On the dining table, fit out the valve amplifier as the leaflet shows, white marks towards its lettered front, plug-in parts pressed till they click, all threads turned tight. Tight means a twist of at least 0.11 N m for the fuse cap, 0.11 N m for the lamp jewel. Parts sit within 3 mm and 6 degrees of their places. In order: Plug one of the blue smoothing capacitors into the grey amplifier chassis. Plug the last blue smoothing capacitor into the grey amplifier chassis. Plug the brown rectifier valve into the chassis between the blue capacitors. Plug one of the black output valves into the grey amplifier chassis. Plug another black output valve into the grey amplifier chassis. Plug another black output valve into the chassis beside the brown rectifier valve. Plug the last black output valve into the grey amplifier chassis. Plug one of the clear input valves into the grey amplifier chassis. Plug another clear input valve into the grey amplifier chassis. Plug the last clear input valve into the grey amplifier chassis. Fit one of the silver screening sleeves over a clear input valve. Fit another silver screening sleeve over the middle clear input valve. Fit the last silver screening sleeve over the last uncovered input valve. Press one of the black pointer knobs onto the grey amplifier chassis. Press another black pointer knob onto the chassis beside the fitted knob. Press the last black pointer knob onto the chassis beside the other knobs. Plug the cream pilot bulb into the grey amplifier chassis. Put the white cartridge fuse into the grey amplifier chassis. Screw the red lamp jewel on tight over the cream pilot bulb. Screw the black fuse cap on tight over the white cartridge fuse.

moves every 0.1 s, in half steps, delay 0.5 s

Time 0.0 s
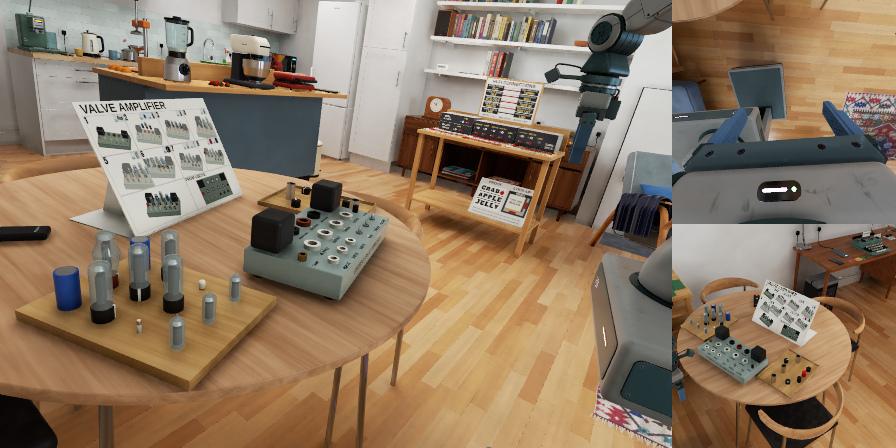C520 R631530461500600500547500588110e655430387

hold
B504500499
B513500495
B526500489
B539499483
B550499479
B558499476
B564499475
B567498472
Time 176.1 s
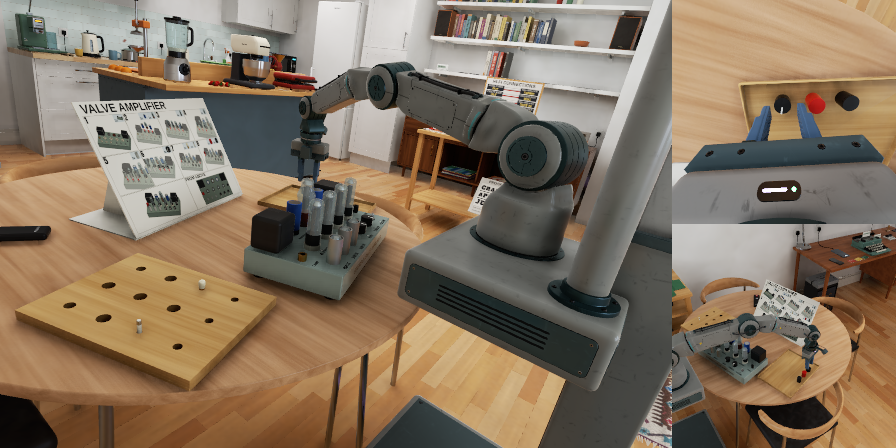C520 R490591571502600507596500472037e536508496

R499502498500532500500
R497506500500562500500
R497512500499572498500
R500514500500564500500
R502518499500540500500
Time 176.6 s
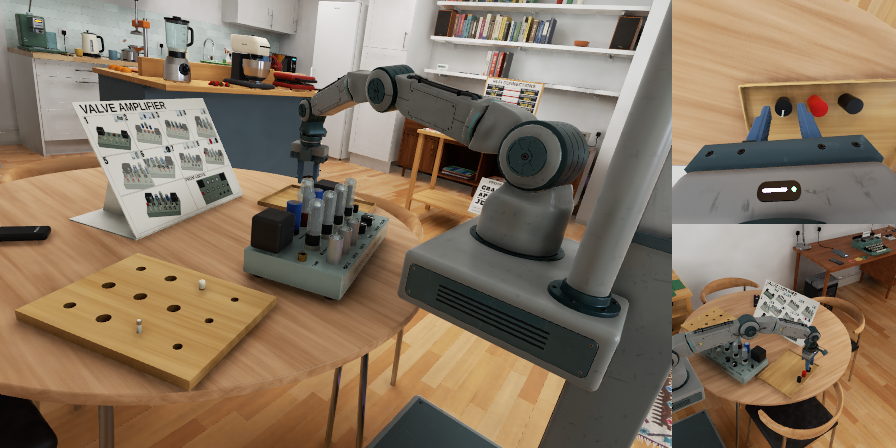C520 R490592571502600507596500472037e536509497

R502518499500516500463
R501514502
R501506502
hold
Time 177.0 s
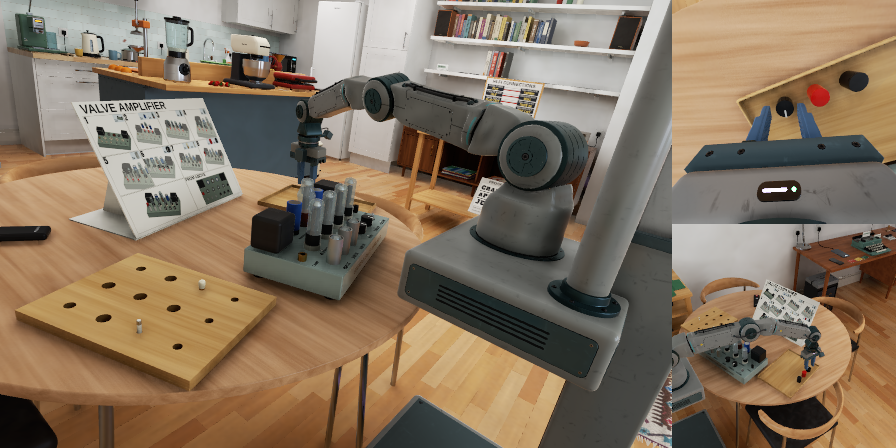C520 R489594571505600506578500437037e535514497

hold
hold
R500492500
R502478499500498500500
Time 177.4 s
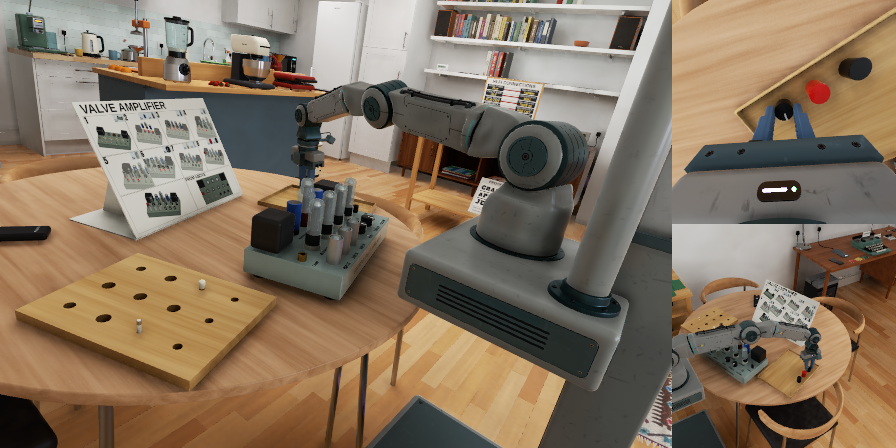C520 R489596571505600505569500428026e535518497

R504450492500494500500
R509430483500488500500
R522426463500478500500
R533438441497468500500
R544446423497458500500
R553452405497446500500
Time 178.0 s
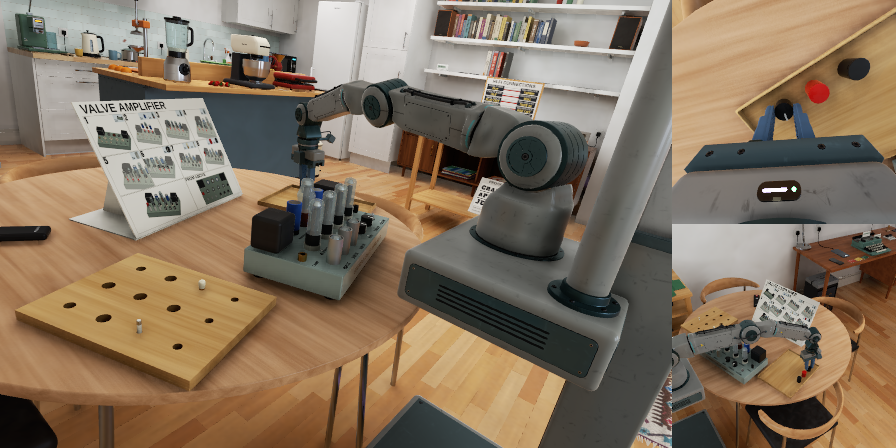C520 R490594571505600505570500429026e535513496

R560458392497436500500
R565462386496428501500
R567466384496424501500
R567468384497422500500
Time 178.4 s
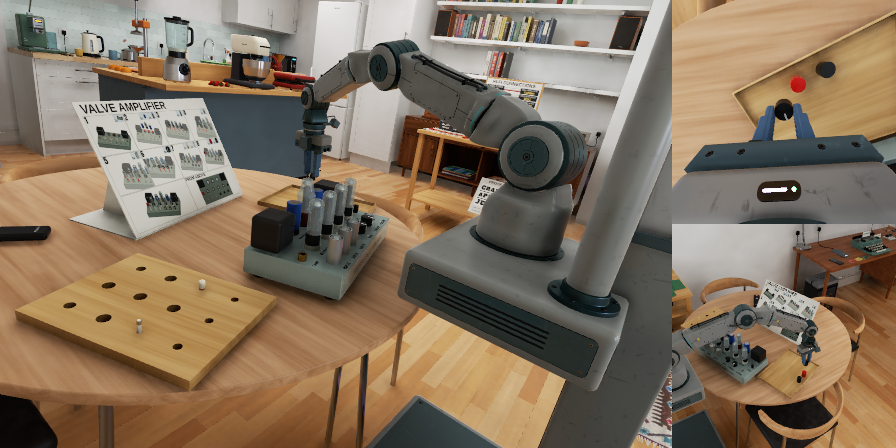C520 R493581564504600506579500439026e535493490

R564468384499420498500
R565468386499422498500
R565470386500424500500
R567476384500428500500
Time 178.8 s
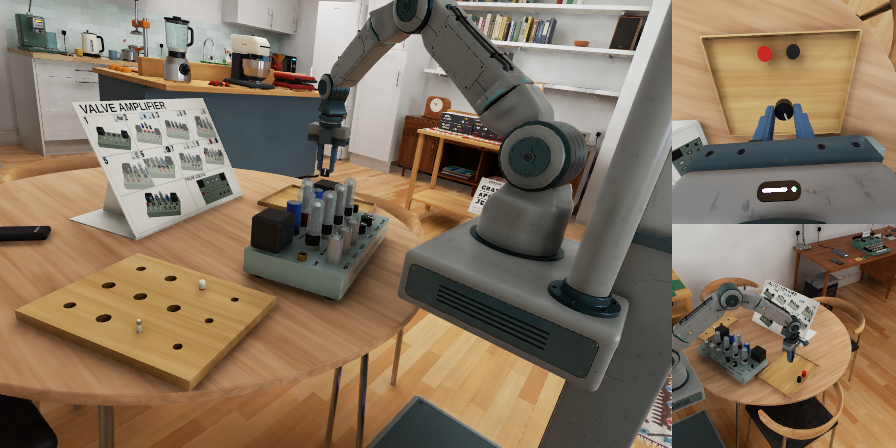C520 R505572543501600506598500479026e545466478

R564490387500434500500
R560514398500444500500
R549538416500458500500
R531554445500472500500
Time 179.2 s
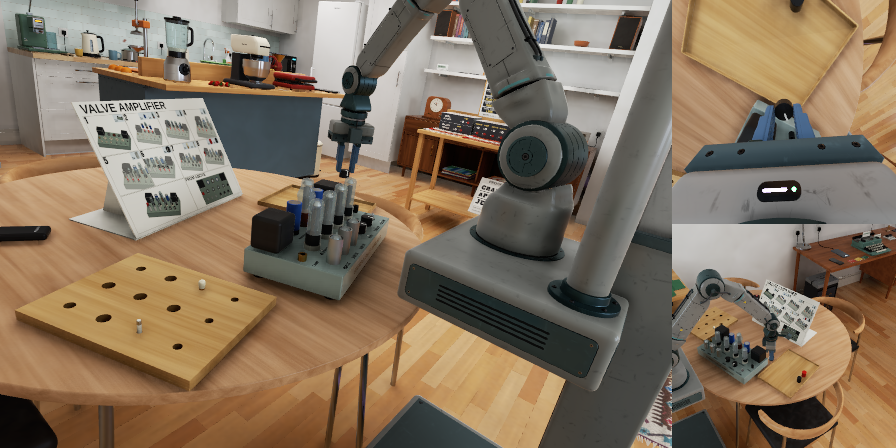C520 R520565516497600506592500540026e564444462

R516554472500482500500
R507542489
R502526496
hold
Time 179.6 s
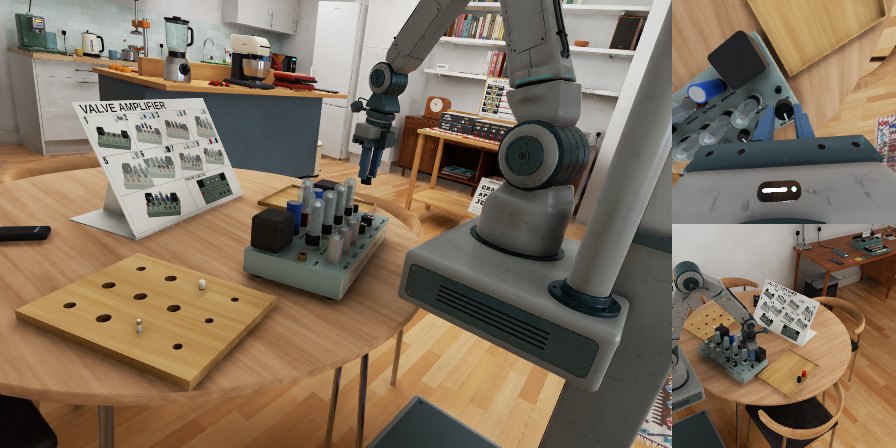C520 R531564496495600505568500573026e573438453

hold
R501500502
hold
hold
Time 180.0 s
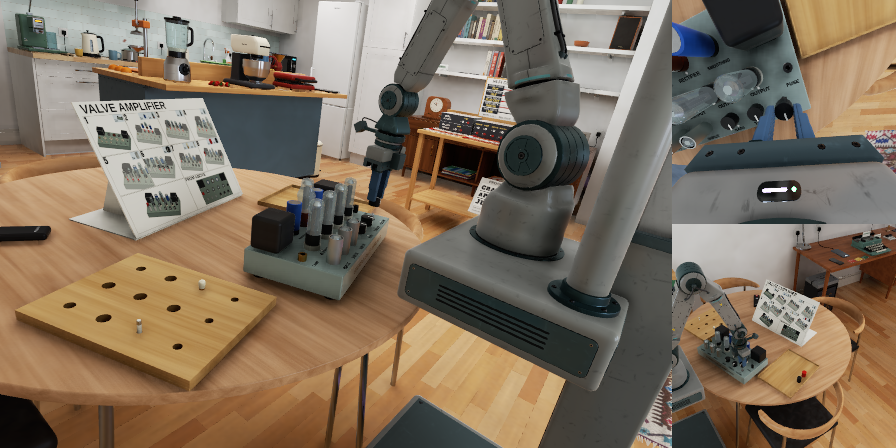C520 R536575488494600504556500583026e571440457

hold
hold
R500502500
R500506500
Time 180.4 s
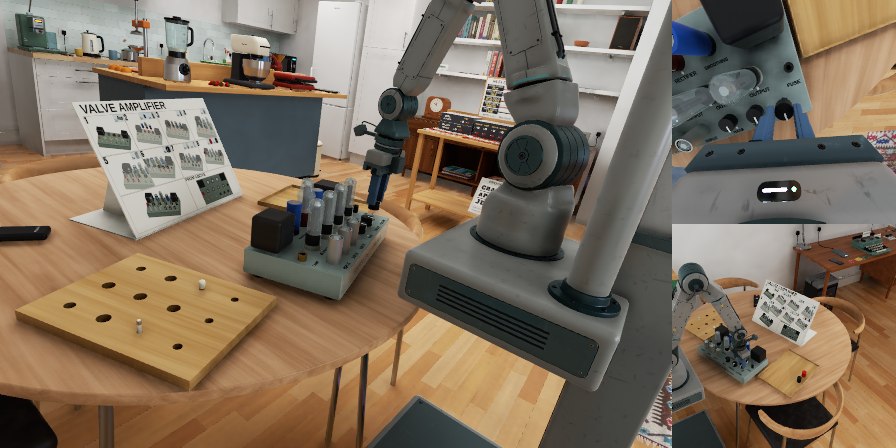C520 R536575488494600505557500582026e570440457

R500510500
R500512500
R501510502
R501508502
R500508500
R500510500
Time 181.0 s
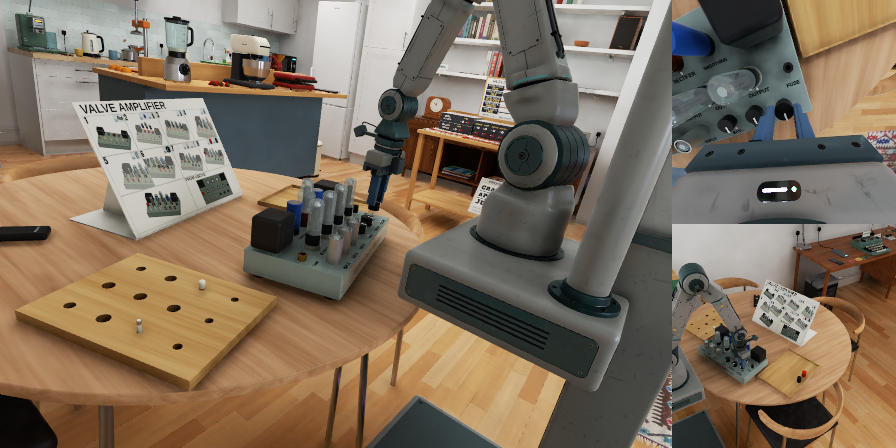C520 R536576488494600505557500582026e570440458

R500510500
R500510500
R500510500
R500510500
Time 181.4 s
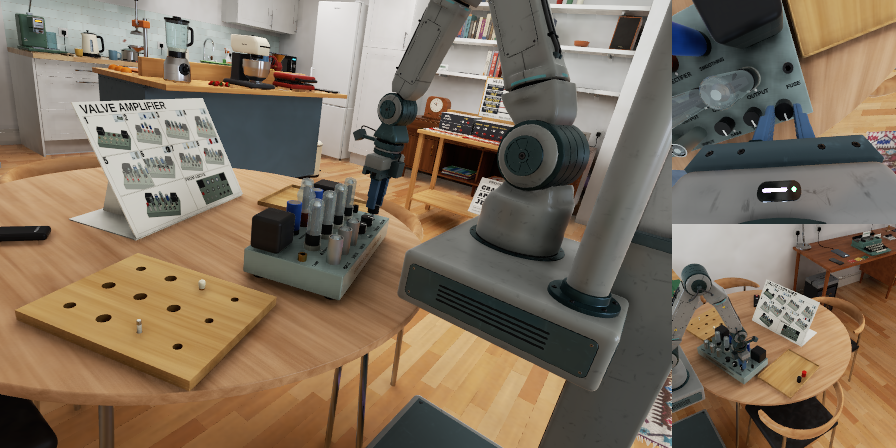C520 R536578489494600505557500582026e568441459

R500510500
R500510500
R500514500
R501518502
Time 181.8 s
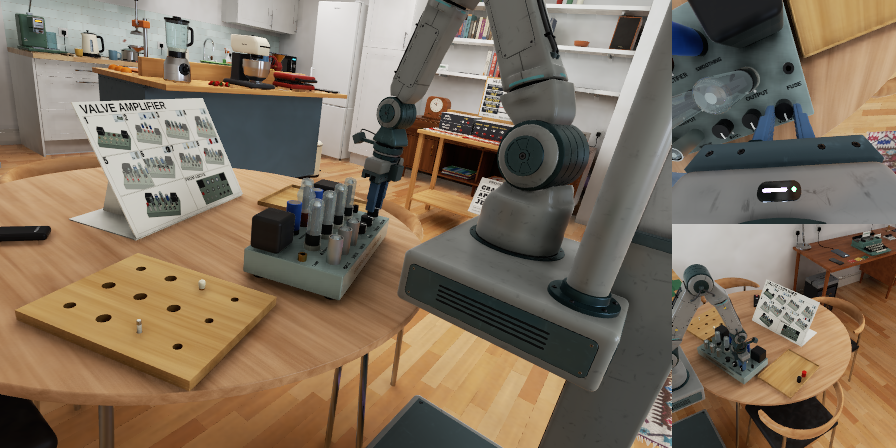C520 R536580488494600505557500582026e567442460

hold
R501516502
R501516502499500498500
hold
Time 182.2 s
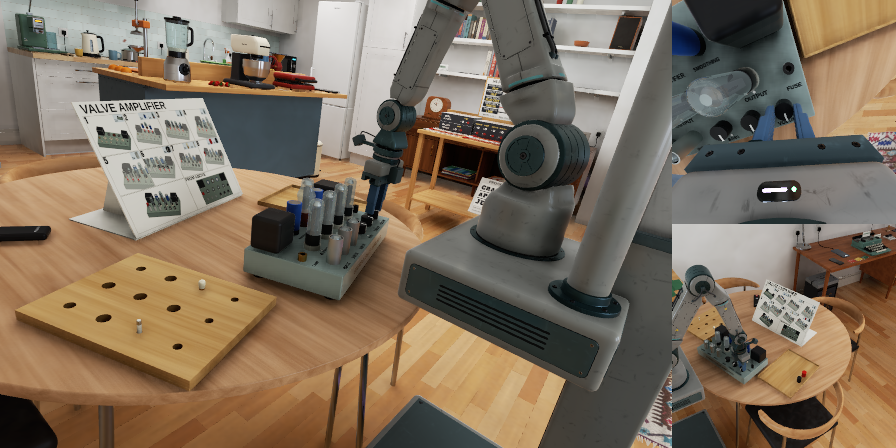C520 R536581488494600505557500582026e566443461

hold
R501506502
R501498502
R503496500
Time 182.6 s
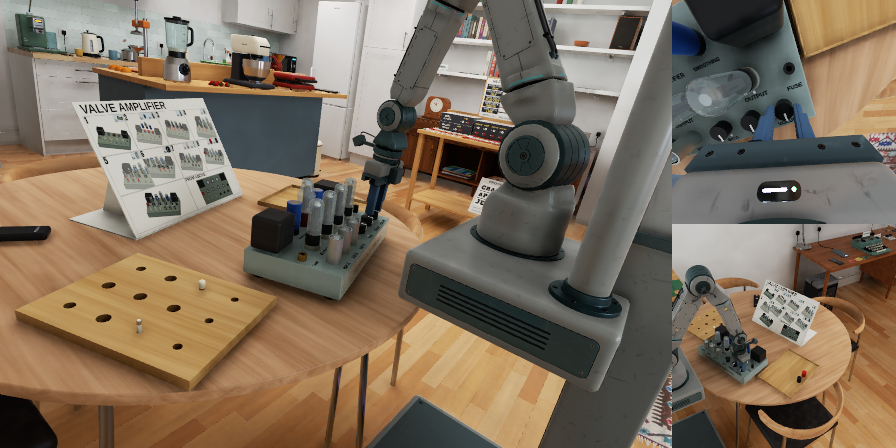C520 R536582488493600505557500582026e566443462

hold
hold
R500500500
hold
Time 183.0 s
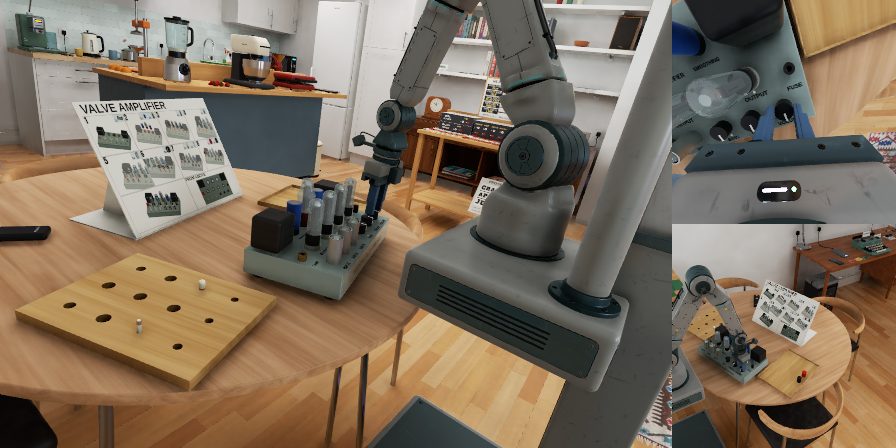C520 R536582488494600504557500582026e566443462

hold
hold
R500500500500500500511
hold
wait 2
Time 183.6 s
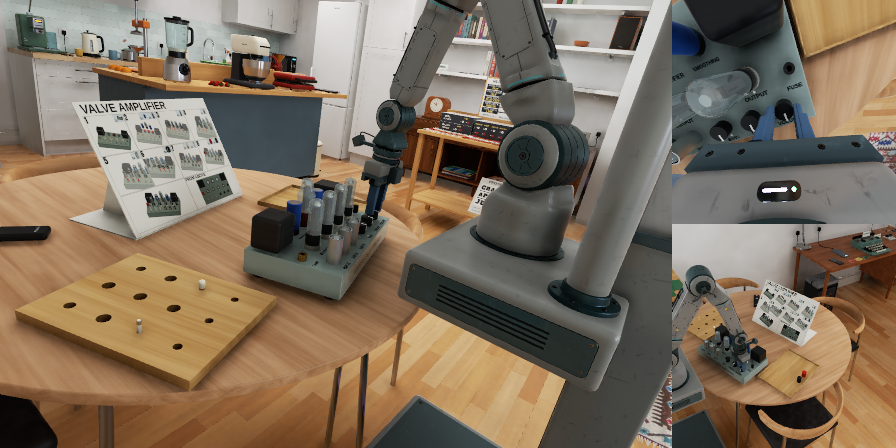C520 R536582488494600504557500582026e566443462

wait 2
R501486502
R500470500
R499446498500496500500
R494426492500492500491
R480406478502486499500
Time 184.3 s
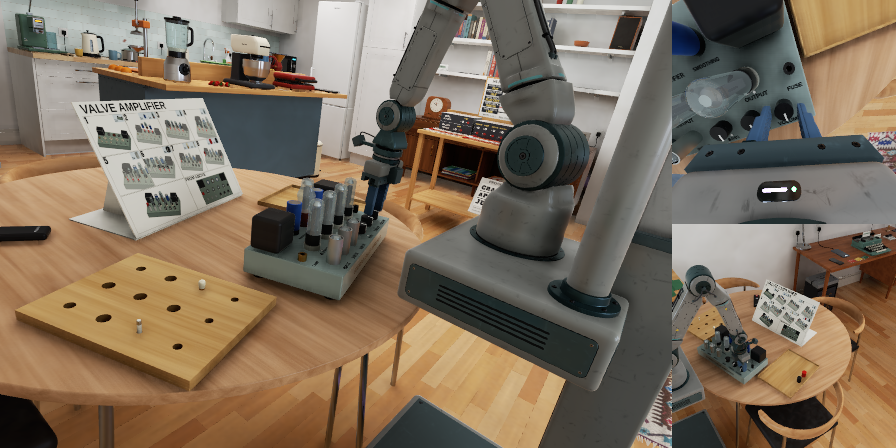C520 R536582488494600504557500582037e566443462

R462400458500480497500
R440418436500474497500
R423444418499472496500
R415472407499470496500
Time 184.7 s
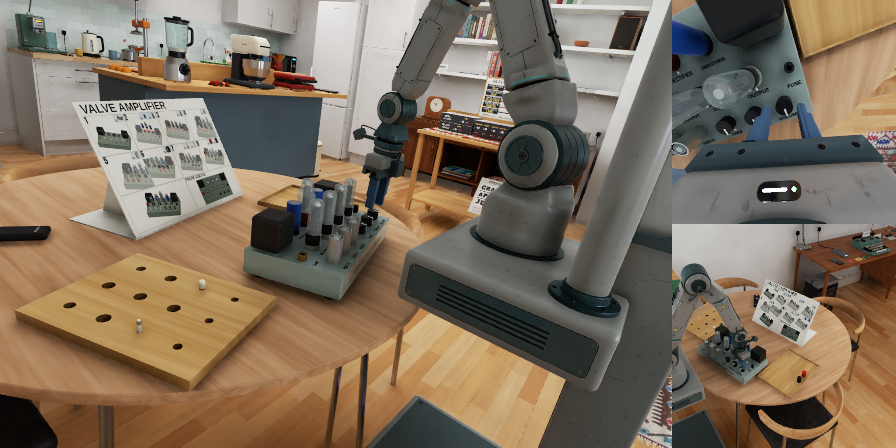C520 R536576488494600504556500583037e570440457

R411490402499468498500
R410504400499466498500
R410508400499464498500
R410508400499462498500
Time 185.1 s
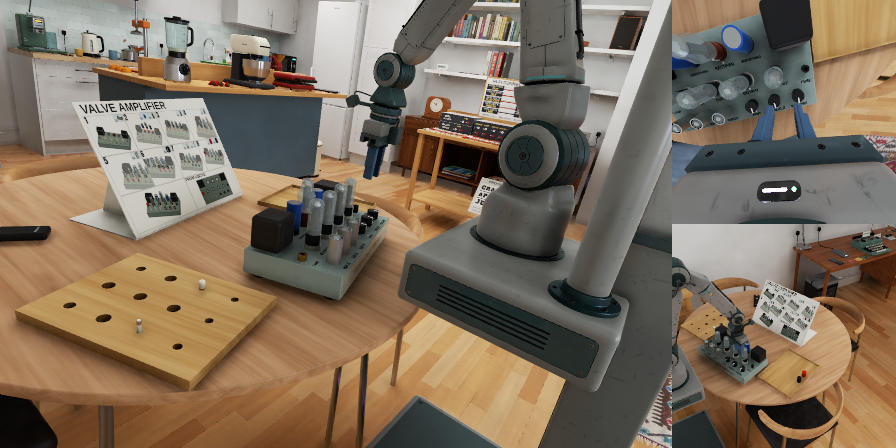C520 R528557480494600504544498590028e579433442

R410506400499462498500
R410506400500462497500
R410506400500462497500
R410506400499464498500
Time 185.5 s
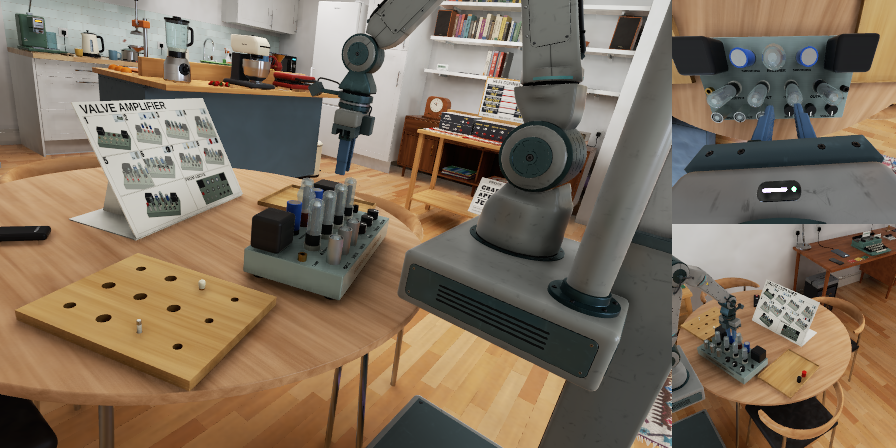C520 R510553460496600503523498597028e573434439

R411508402498466497500
R412520404499466498500
R415534407499466498500
R425560417497470500500
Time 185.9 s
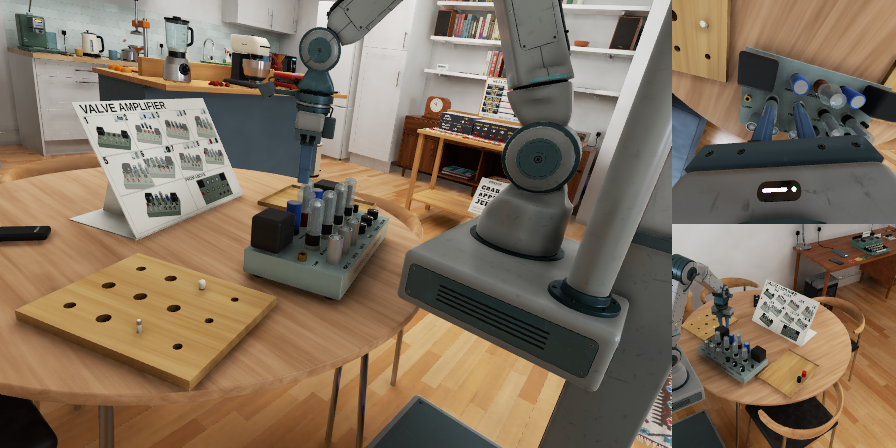C520 R492555440498600502496497600028e560439439

R437584430497472500500
R458602452498476501500
R474604470498480501500
R486592485498488501500
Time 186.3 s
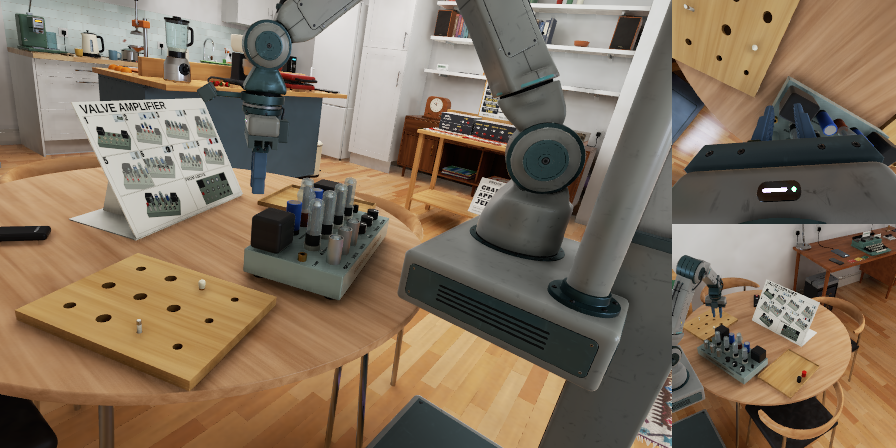C520 R471558417500600501468498595028e538450436

R494576495500492500500e464548500
R497552500
R500530500
R500512500
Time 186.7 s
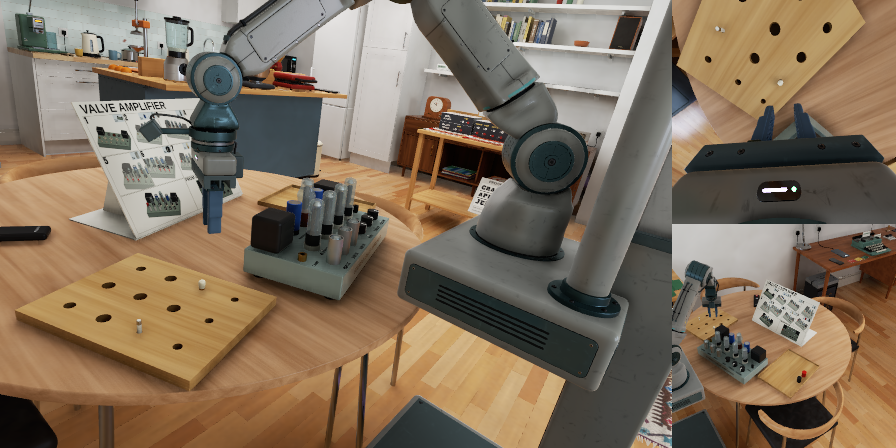C520 R460572404501600500452500588028e525462433

hold
hold
hold
hold
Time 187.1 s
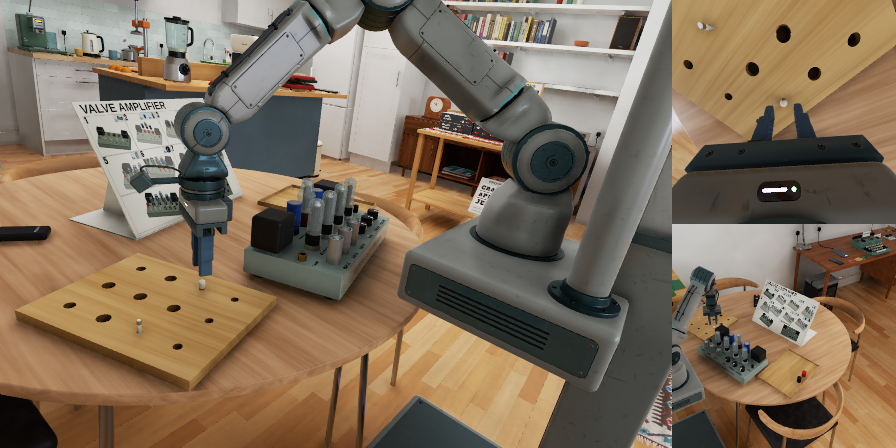C520 R458589402501600500446500584028e517472432

hold
hold
R502512499
R502522499
R502528499
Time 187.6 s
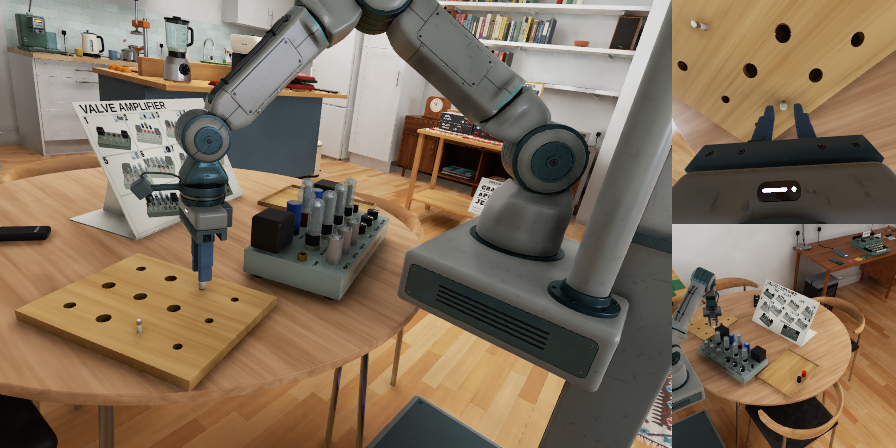C520 R458590402501600500446500584028e516473432

R500522500
R500514500
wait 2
R500498500498498501472
hold
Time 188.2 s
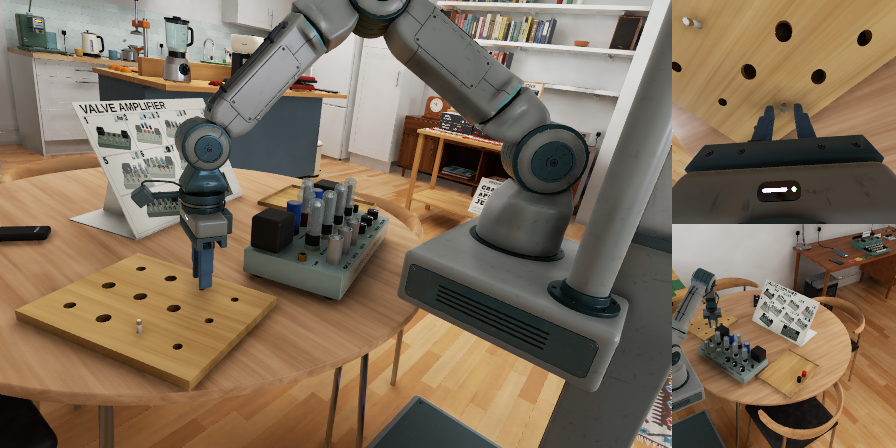C520 R458594402501600500446500584028e515475431

R500500500500500500500
R500500500
hold
hold
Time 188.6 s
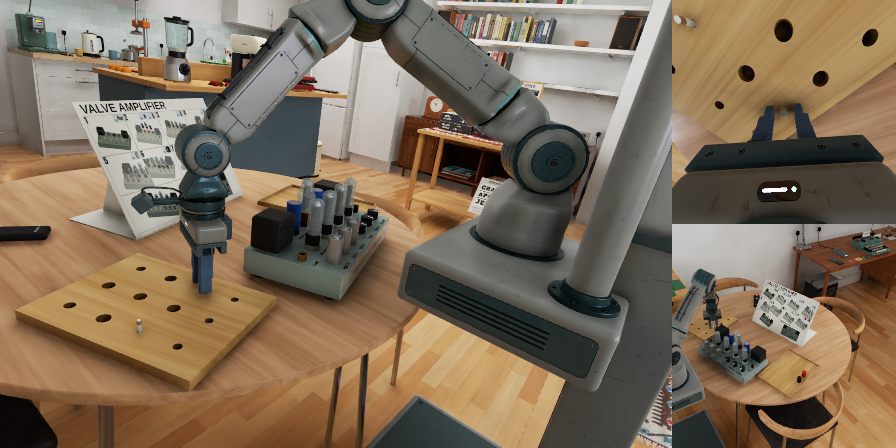C520 R458596402501600500446500584028e514476431

R500488500
R500474500
R504450502
R509428505
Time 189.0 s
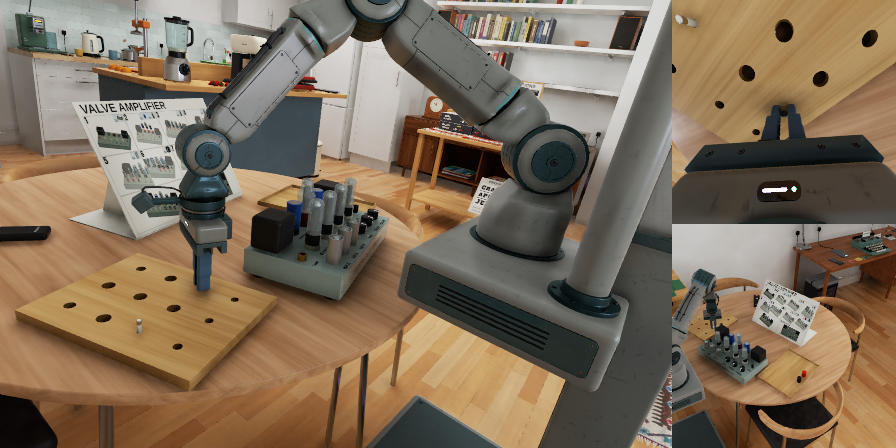C520 R458596402500600500446500584010e514476431

R528408513
R554402524
R579410537
R598426545
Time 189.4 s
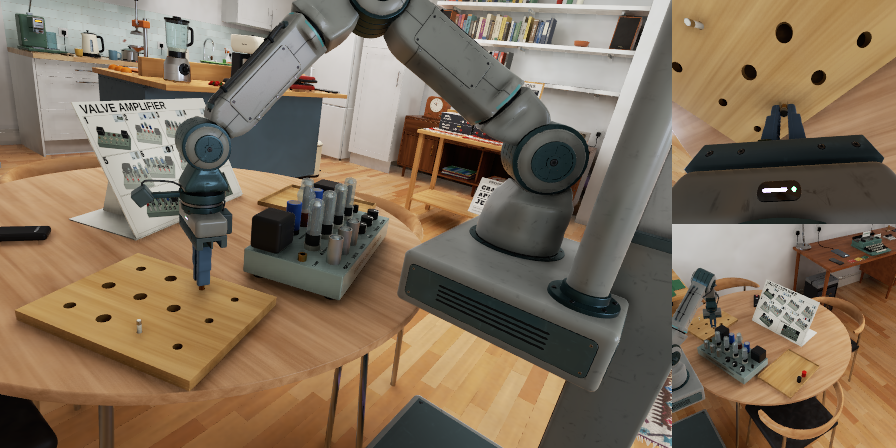C520 R458592402500600500446500584010e515475431

R609448552
R611466551
R602496547
R588522538
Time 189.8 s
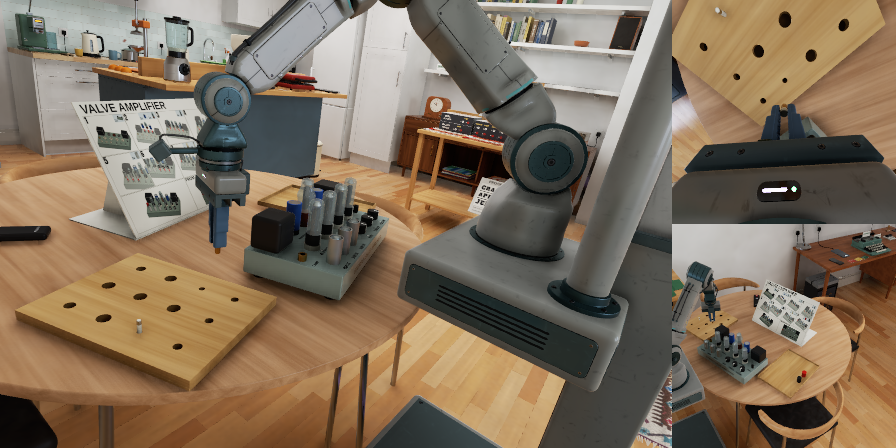C520 R466574406500600500446500584010e525462434

R559546527
R532554515
R514546505
R506530501
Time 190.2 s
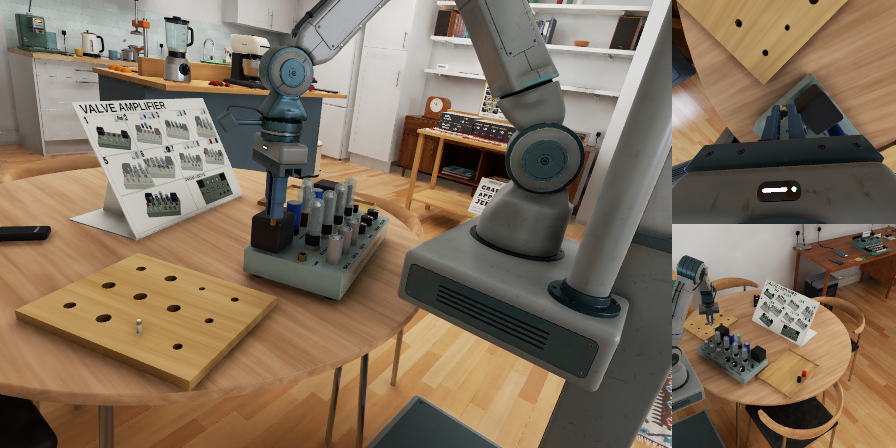C520 R487564416500600500446500584010e545446438

R501514502
hold
R500500500
hold
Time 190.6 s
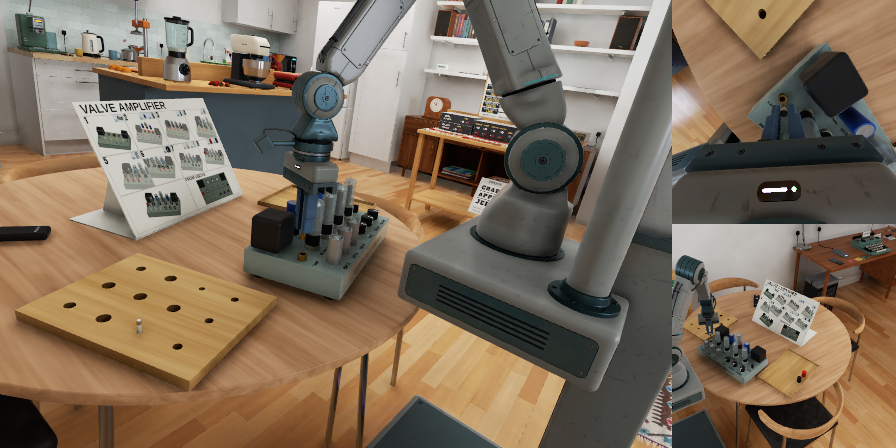C520 R498573421501600500446500584010e549444439

hold
hold
hold
R500502500
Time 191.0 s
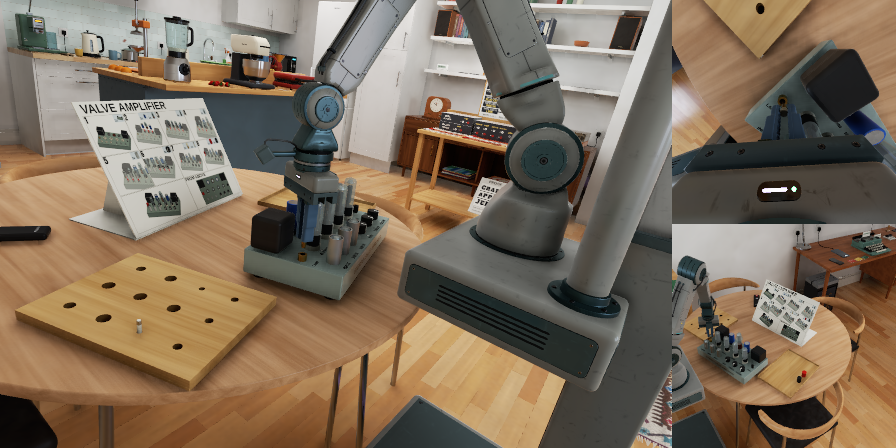C520 R498576421500600500446500584010e546446439

R500506497
R502510496
R502510496
R500510497
R500508500
R500510500
R501510502
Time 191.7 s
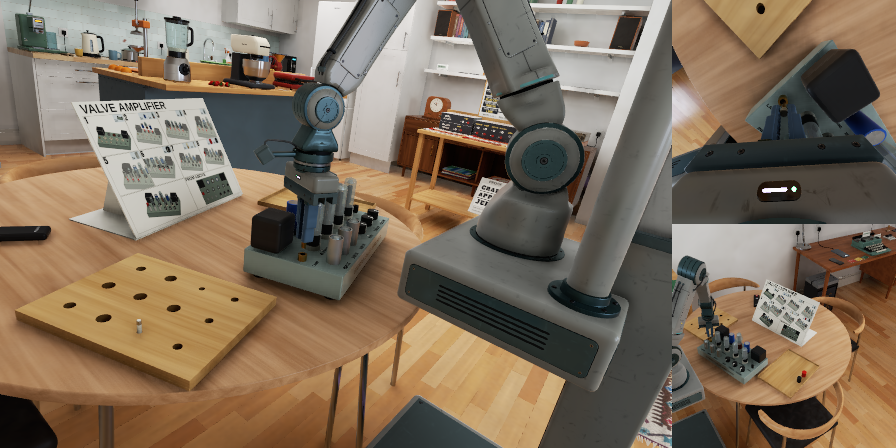C520 R498577420500600500446500584010e545446439

R500510500
R500510500
R500510500
R500510500
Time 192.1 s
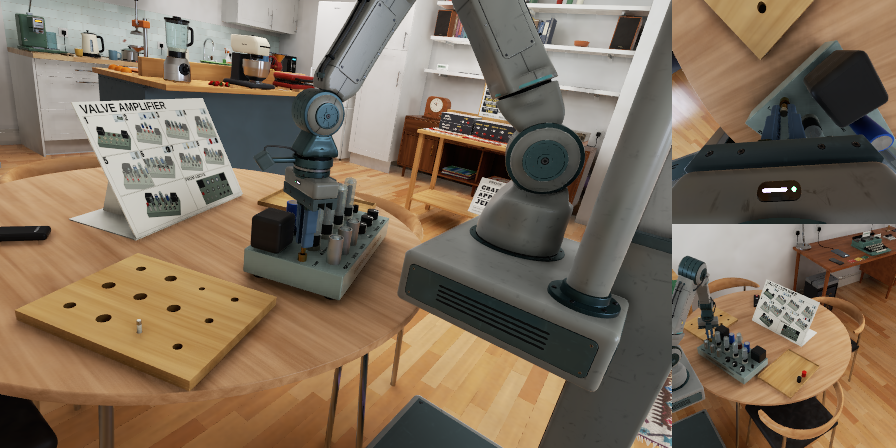C520 R498579420500600500446500584010e544447439

R500510500
R500510500
R500514500
R501516502
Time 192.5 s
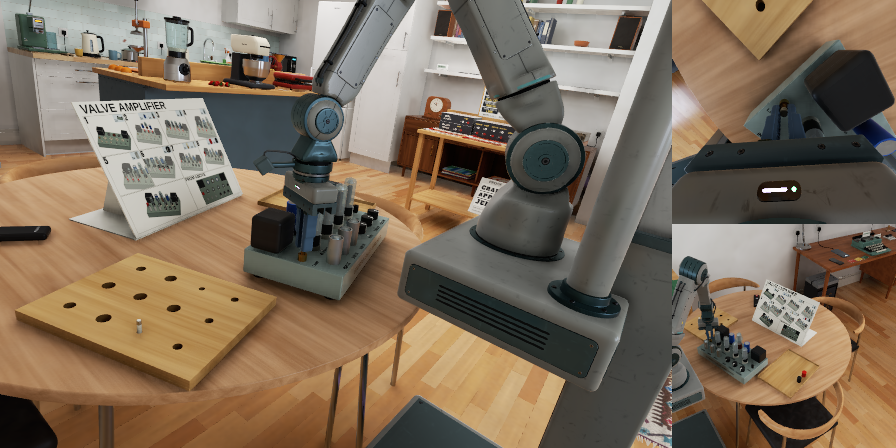C520 R499581420500600500446500584010e542448439

hold
hold
R502506499
R502498499
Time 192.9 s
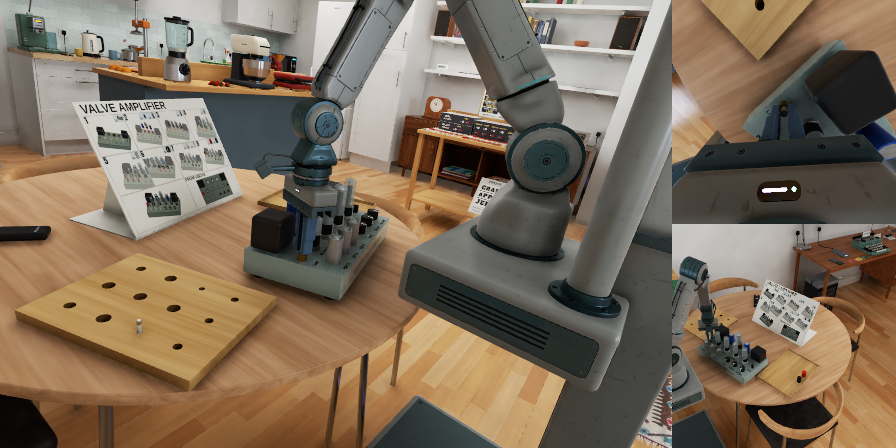C520 R498582420500600500446500584010e541449438

R502498499500500500500
hold
hold
R502496499500500500511
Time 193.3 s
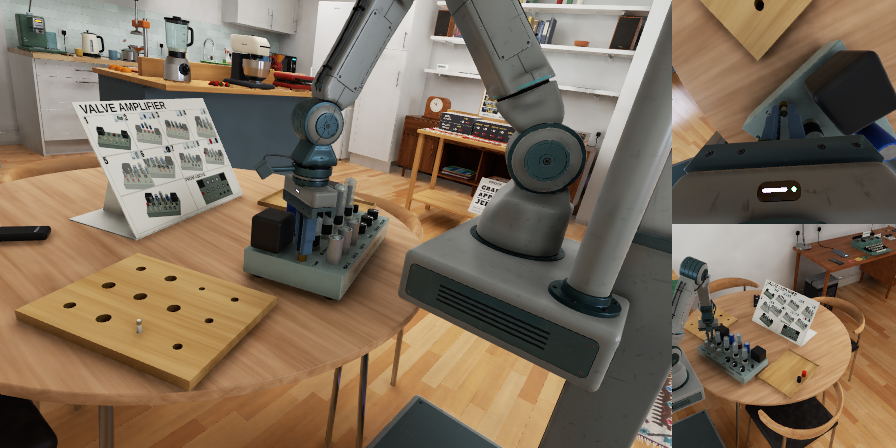C520 R498582420500600500446500584010e541449438

hold
hold
hold
hold
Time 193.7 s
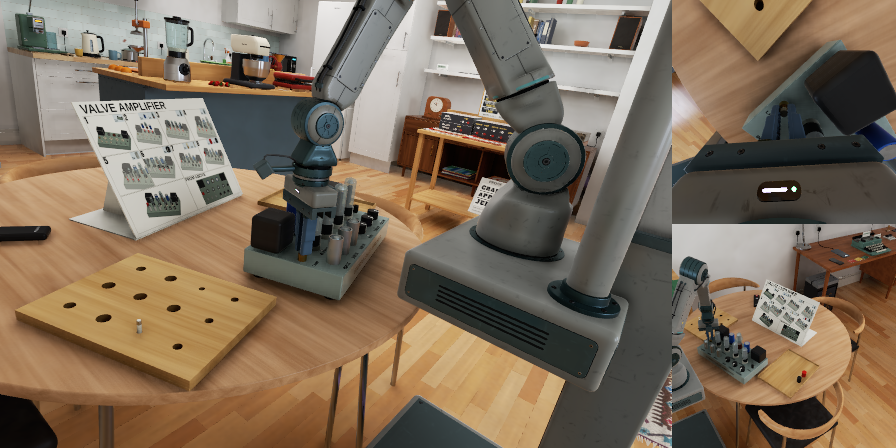C520 R498582420500600500446500584010e541449438

hold
R501490502
R500476500500502500500
R496454498500506500500
